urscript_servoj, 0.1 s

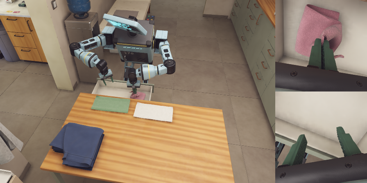R joints 124 50 -98 120 -85 75 -144, 430 -172 824, -8 18 -98, 53 -83 -19, 59. L joints 119 22 -96 100 -96 89 -102, 488 79 797, 1 11 -99, -1 -99 -11, 3. Torso joints 331. Base. Camera 1740 327 2033, -71 -13 -69, -17 98 0
servoj([2.1597, 0.8659, -1.7143, 2.0891, -1.4762, 1.3152, -2.5069]) # right
rq_move(119) # right
servoj([2.0803, 0.3820, -1.6816, 1.7451, -1.6733, 1.5565, -1.7793]) # left
rq_move(249) # left
set_torso([0.331])
set_base([0.000, 0.000, 0.0000])

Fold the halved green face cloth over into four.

servoj([2.0983, 0.4562, -1.6608, 1.8043, -1.6533, 1.5500, -1.9203]) # left
rq_move(255) # left
set_base([0.000, 0.000, 0.0001])
